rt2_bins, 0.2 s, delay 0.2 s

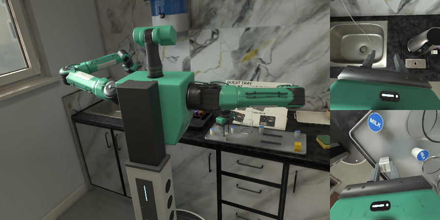R 393 -252 44, 0 0 -100, 89 -46 0, 28. L 581 432 345, 59 -1 -81, -22 -96 -15, 56. Base. Camera -943 -517 804, 83 40 -39, 40 -91 -10

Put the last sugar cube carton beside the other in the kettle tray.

0 128 128 136 128 128 128 196 128 128 128 128 128 128 124 128 128 128
